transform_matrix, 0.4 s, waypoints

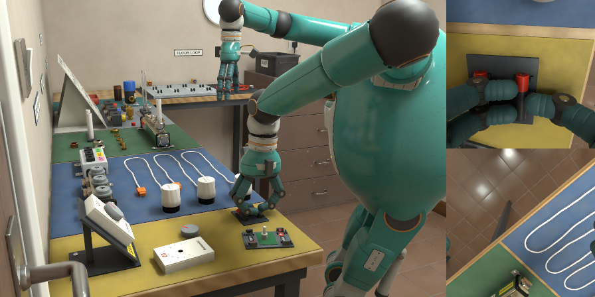R 437 43 203, 0 0 -100, 0 100 0, 126, tips 0 -75 146, 12 74 147, -12 74 147. L 271 419 7, 4 4 -100, -79 -61 -5, 5, tips 0 12 128, 12 -10 129, -12 -10 129. Camera 125 1182 399, 27 -91 -30, -96 -28 1
right matrix: -1.000 0.000 0.000 0.437 0.000 1.000 0.001 0.043 0.000 0.001 -1.000 0.203; gripper: 0.126; thumb: 0.000 -0.075 0.146; index: 0.012 0.074 0.147; middle: -0.012 0.074 0.147
left matrix: 0.616 -0.787 0.038 0.271 -0.788 -0.614 0.038 0.419 -0.006 -0.053 -0.999 0.007; gripper: 0.005; thumb: 0.000 0.012 0.128; index: 0.012 -0.010 0.129; middle: -0.012 -0.010 0.129

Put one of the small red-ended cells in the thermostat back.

left matrix: 0.603 -0.796 0.041 0.269 -0.797 -0.602 0.041 0.422 -0.008 -0.057 -0.998 0.029; gripper: 0.000; thumb: 0.000 -0.001 0.121; index: 0.012 -0.001 0.124; middle: -0.012 -0.001 0.124
